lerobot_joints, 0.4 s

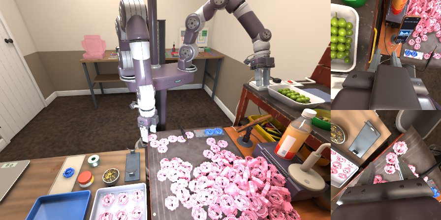R joints 3 25 34 108 3 12 -46, 378 -200 823, 1 1 -100, -65 76 0, 62. L joints 36 8 29 96 43 36 -85, 467 374 1018, 48 -15 -87, -27 -96 1, 30. Torso joints 685. Base. Camera 889 -354 1303, -76 35 -54, 42 91 0
{"right_j1.pos": 2.6, "right_j2.pos": 25.1, "right_j3.pos": 34.5, "right_j4.pos": 107.8, "right_j5.pos": 2.9, "right_j6.pos": 12.2, "right_j7.pos": -46.3, "right_grip.pos": 66, "left_j1.pos": 36.0, "left_j2.pos": 8.4, "left_j3.pos": 28.9, "left_j4.pos": 95.7, "left_j5.pos": 43.1, "left_j6.pos": 35.7, "left_j7.pos": -85.0, "left_grip.pos": 32, "t1.pos": 685.4, "forward.pos": 0.0, "left.pos": 0.0, "turn_left.pos": 0.0}

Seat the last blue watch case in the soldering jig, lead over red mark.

{"right_j1.pos": 20.6, "right_j2.pos": 27.2, "right_j3.pos": 34.9, "right_j4.pos": 106.1, "right_j5.pos": 0.7, "right_j6.pos": 11.1, "right_j7.pos": -52.5, "right_grip.pos": 66, "left_j1.pos": 35.9, "left_j2.pos": 8.4, "left_j3.pos": 28.9, "left_j4.pos": 95.7, "left_j5.pos": 43.1, "left_j6.pos": 35.7, "left_j7.pos": -84.9, "left_grip.pos": 32, "t1.pos": 685.4, "forward.pos": 0.0, "left.pos": 0.1, "turn_left.pos": 0.0}
